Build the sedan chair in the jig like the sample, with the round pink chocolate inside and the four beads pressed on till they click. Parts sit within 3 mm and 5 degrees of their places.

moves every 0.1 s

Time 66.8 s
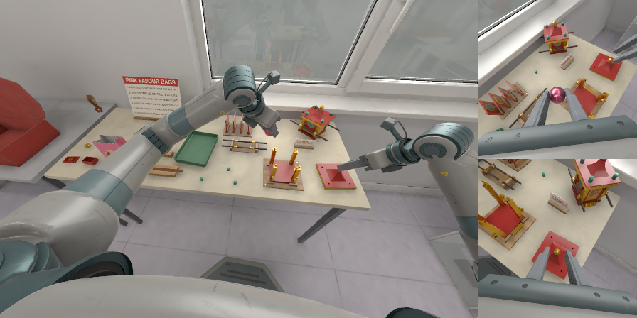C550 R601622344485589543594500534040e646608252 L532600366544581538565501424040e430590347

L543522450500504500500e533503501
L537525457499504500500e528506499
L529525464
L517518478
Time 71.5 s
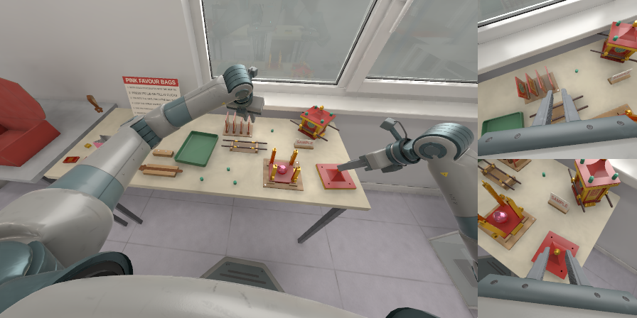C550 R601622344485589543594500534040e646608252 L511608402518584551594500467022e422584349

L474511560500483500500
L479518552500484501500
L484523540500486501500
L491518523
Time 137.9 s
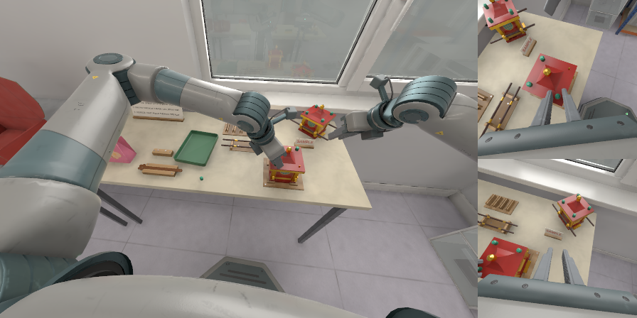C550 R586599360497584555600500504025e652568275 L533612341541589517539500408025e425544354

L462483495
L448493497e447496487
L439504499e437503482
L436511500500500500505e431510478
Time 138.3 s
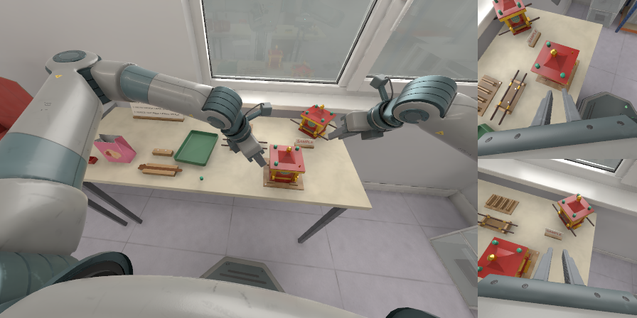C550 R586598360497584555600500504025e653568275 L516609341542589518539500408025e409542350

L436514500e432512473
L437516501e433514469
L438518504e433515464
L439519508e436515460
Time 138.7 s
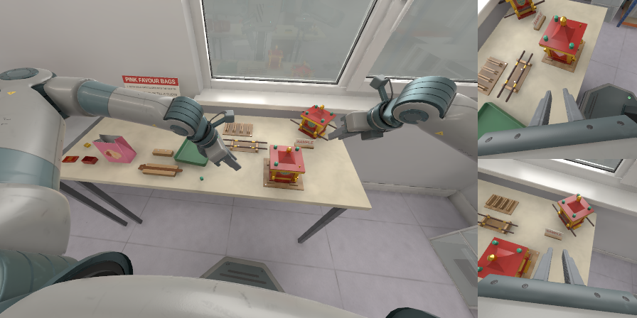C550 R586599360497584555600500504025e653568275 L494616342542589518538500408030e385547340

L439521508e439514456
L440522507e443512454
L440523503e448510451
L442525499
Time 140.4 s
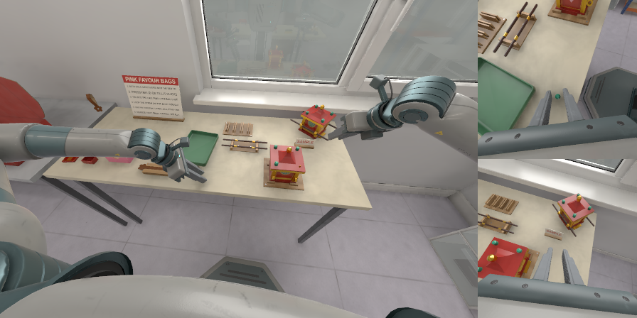C550 R587599360498584555600500504025e653568275 L463639344542589517538500407030e354559312

hold
hold
L500499499500500500470
hold
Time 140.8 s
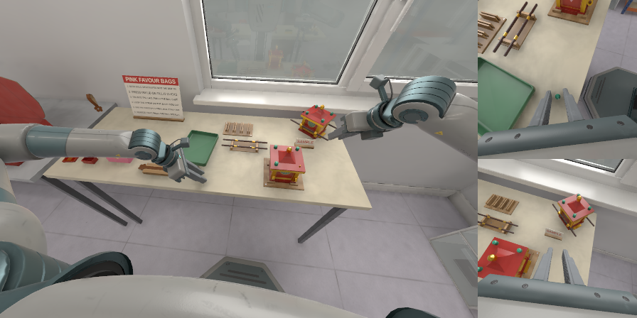C550 R587598360498584555600500504025e653568275 L463639344542589517538500407028e354559312

hold
hold
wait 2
L508486499
L518473498500502500500e513487517
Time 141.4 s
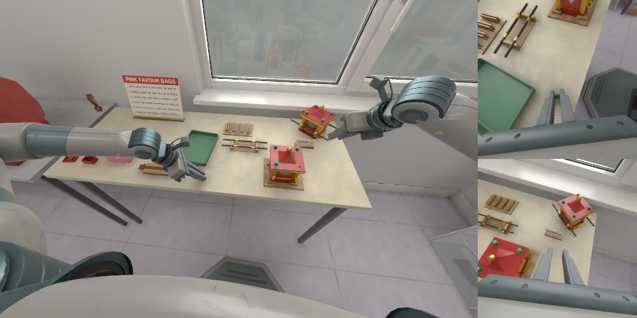C550 R587598360498584555600500504025e653568275 L464637344542589517538500407013e355559313

L534463497500503500500e525483531
L547463496500505500500e537482542
L556466495500505500500
L559468495500505500500
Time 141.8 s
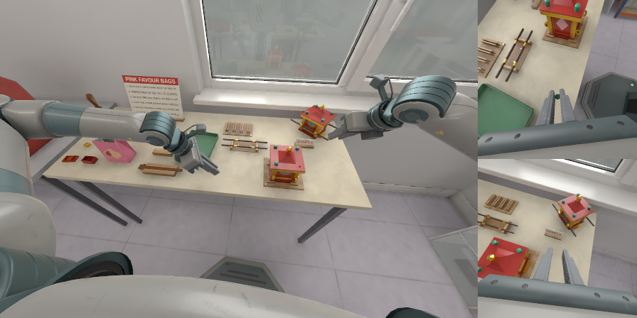C550 R586598360498584555600500504025e653568275 L480625343543589515533500405013e365553325

L561469495500505500500
L561471495500505500500e558483543
Re499500501 L562472495500506500500e561481540
L562474494500506499500e562480534
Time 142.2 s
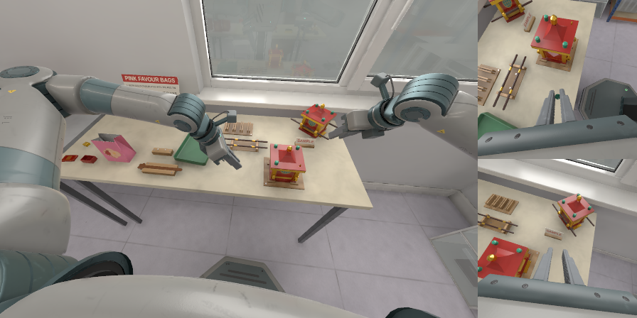C550 R586598360498584555600500504025e653568275 L501614341543589512526500404013e386547340

L563474495500505499500
L563477494500505499500
L564478495501505499500
L564480495501505499500e565488518
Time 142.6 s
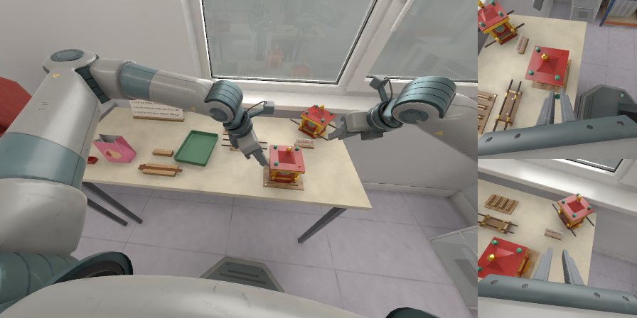C550 R586599360498584555600500504025e652568275 L524607339544589509520500402013e408541350

L564483496501505499500e565489514
L563487496500505499500e564492510
L556497496500505499500
L546506497500504499500
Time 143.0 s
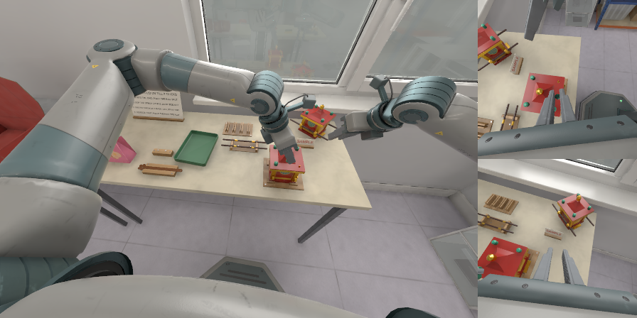C550 R586599360498584555600500504025e652568275 L543604338544589506515499401013e431538354

L528508498
hold
L502500499
L499499499
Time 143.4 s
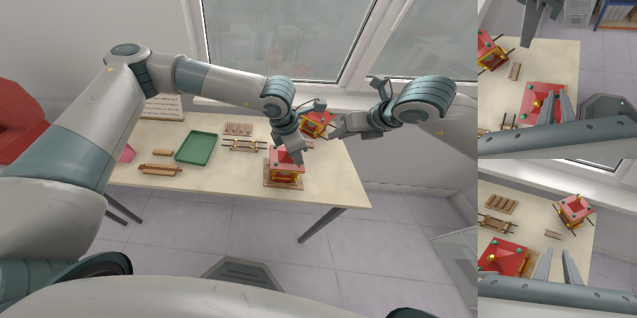C550 R586598360498584555600500504025e652568275 L550606338545589506513500401013e438540354

hold
L501500500
L506502500
L512505500
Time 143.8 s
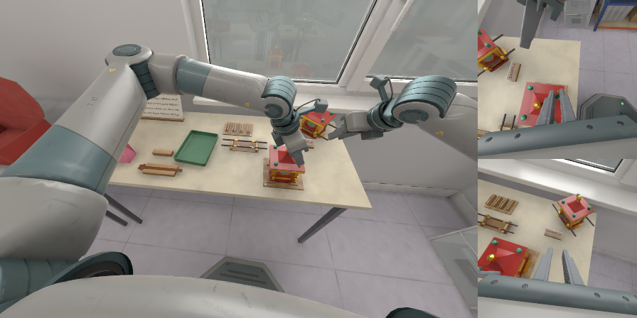C550 R586598360498584555600500504025e652568275 L552607338545589506513500401013e438540354

L513507501
L511507501
L506506500
L502506500
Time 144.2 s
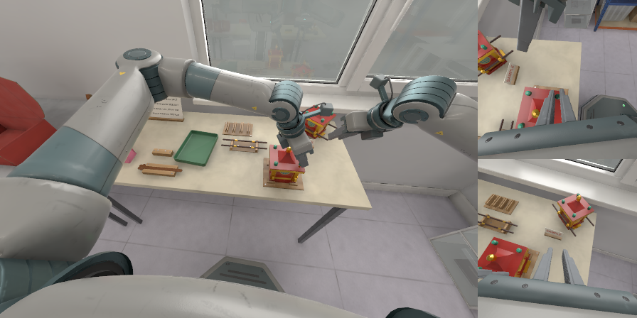C550 R586598360497584555600500504025e652568275 L555609338545589506513500401013e443542355

L499507500
L498507499
L498508499
L499509499
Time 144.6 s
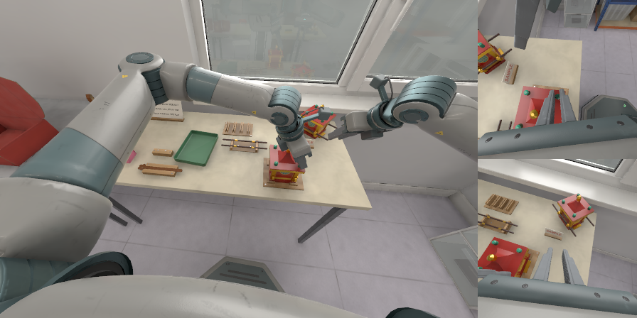C550 R586598360497584555600500504025e652568275 L555612338545589506513500401013e443544355

L499510500
L498512500
hold
L499512500
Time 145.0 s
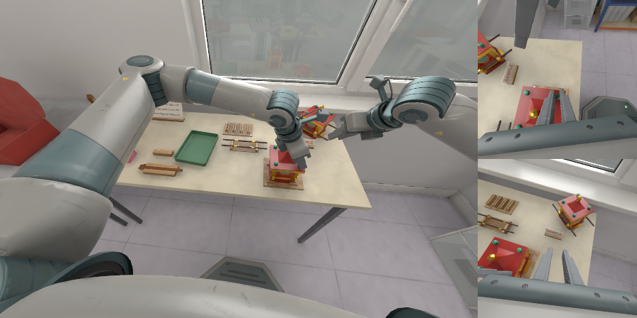C550 R586598360498584555600500504025e653568275 L556613339547588506513500401013e442546356

hold
hold
hold
L499505499
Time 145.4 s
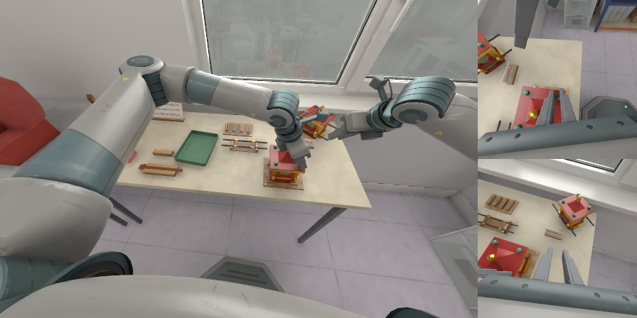C550 R586599360498584555600500504025e653568275 L556613339547588506513500401013e443546356

L499500499e503496500
Le503495500
L499499499500500501512
hold
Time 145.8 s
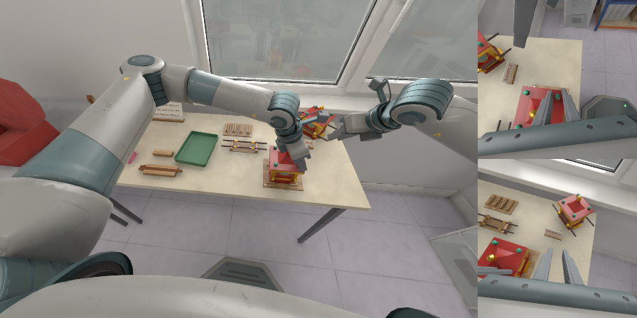C550 R586600360497584555600500504025e652569275 L555614338545589506513500401025e443546355

hold
R499499499
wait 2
L494486499
L490471499500501499500
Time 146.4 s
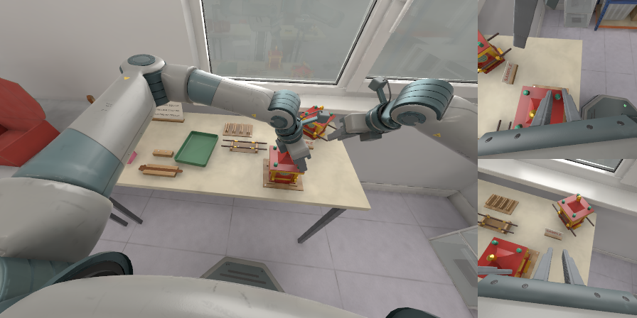C550 R586600360497584555600500504025e652569274 L555613338545589506513500401025e443545355

L485454502500502498500
L481447505500504498500
L472450513500504497500
L463460521500505497500
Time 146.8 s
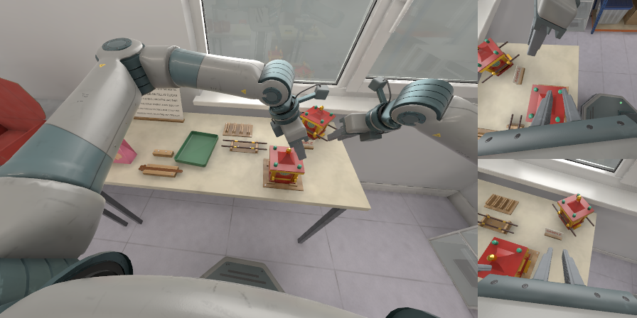C550 R586600360497584555600500504025e652569275 L549597340548588504510500400025e434537354

L454477529500504497500e445500493
L450491533500504497500e442509491
L448505534500504497500e443517489
L449514534500504497500
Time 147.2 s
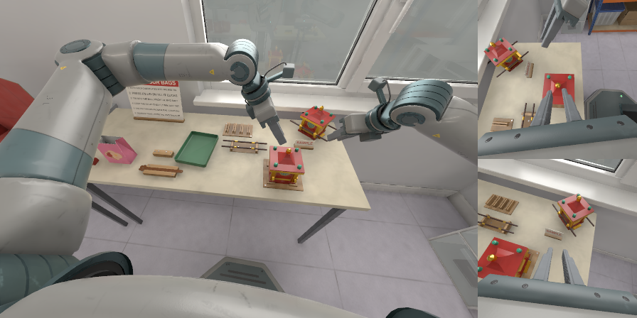C550 R586600360497584555600500504025e653569274 L533592352551586502505499400025e414538351

L451520533500504497500
L452524533500504497500
L453528532500504497500
L454531532500504497500
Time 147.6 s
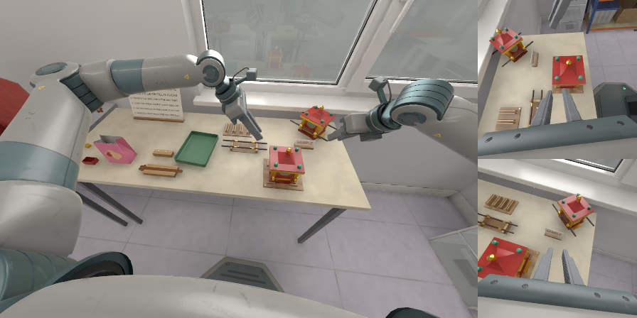C550 R586600360497584555600500504025e653569274 L517600364554584499499499400025e397548346

L455533531501504497500
L456535530501504497500
L457536529501504497500e476525485
L459538529500504497500e480524486
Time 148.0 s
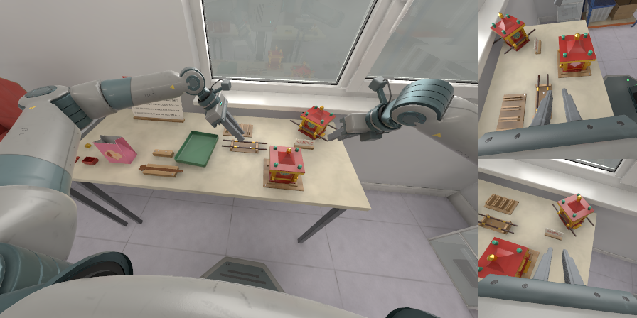C550 R586600360497584555600500504025e653569274 L501612375558582496494499400025e386558340

L460540529500505497500
L462541527500504497500
L469540523501504498500
L476535518501503498500
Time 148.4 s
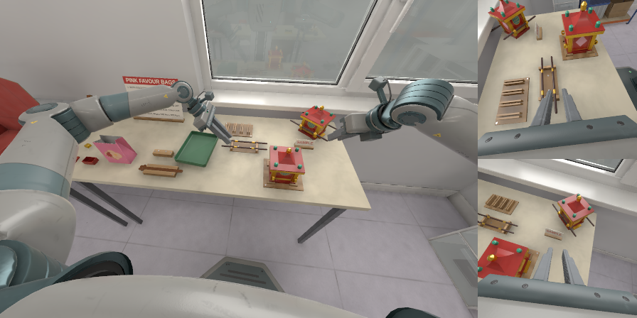C550 R586600360498584555600500504025e653569274 L489626385560579493489499401025e381567337

L486523510
L494511505
hold
hold
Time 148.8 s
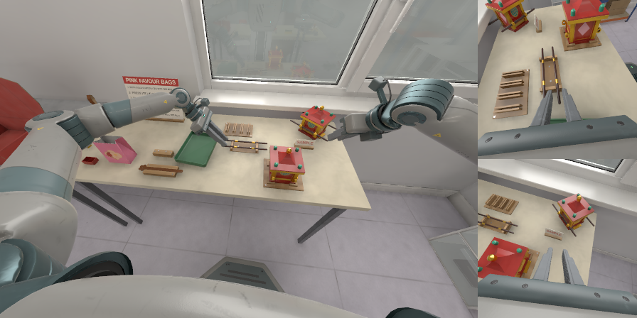C550 R586600360498584555600500504025e653569274 L485633388561579492487500401025e381571336

L500499499
hold
hold
L503513498
L507525497
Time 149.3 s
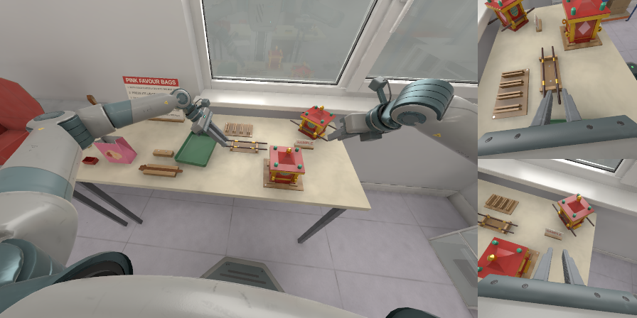C550 R586600360498584555600500504025e653569274 L486635388561579492487500401025e382571336

L507525496
hold
hold
hold
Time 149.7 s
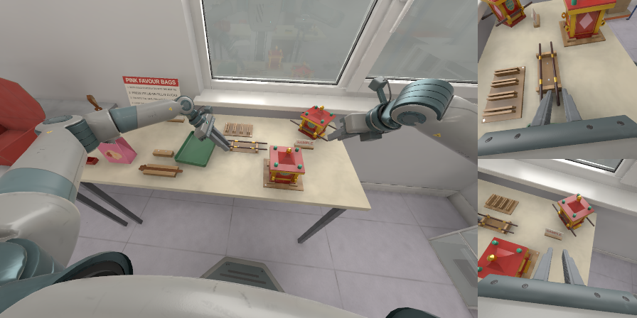C550 R586600360498584555600500504025e653569274 L487640387561579492487500401025e383574336

L499499499500500500475
hold
hold
L500499499
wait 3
L499486497
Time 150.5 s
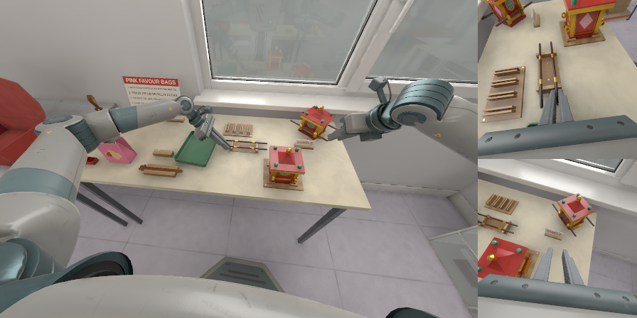C550 R586600360498584555600500504025e653569274 L487640387561579492487500401007e383574336

L498475493
L493472479
L489479466e476486486
L491492460
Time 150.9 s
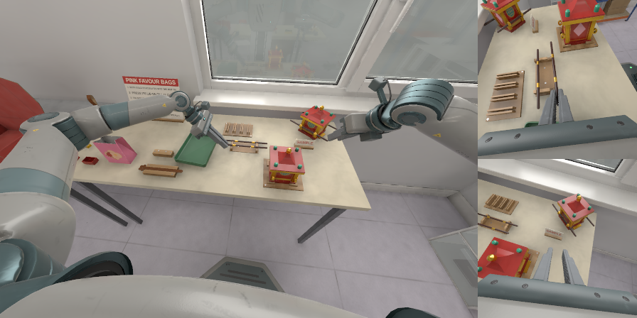C550 R586600360497584555600500504025e653569274 L485632381561579492487500401007e378570333

L497500464
L501504476
hold
hold
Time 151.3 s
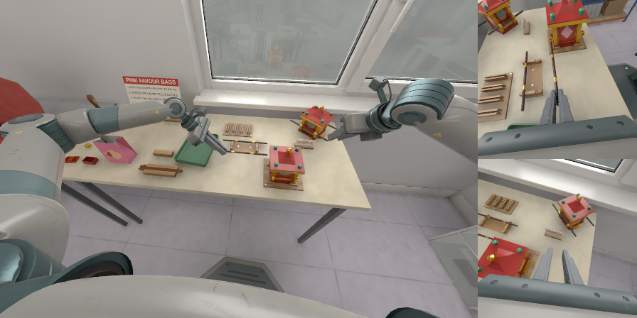C550 R586600360498584555600500504025e653569274 L484633372561579492487500401007e373569330

hold
hold
L504500498
L508500497
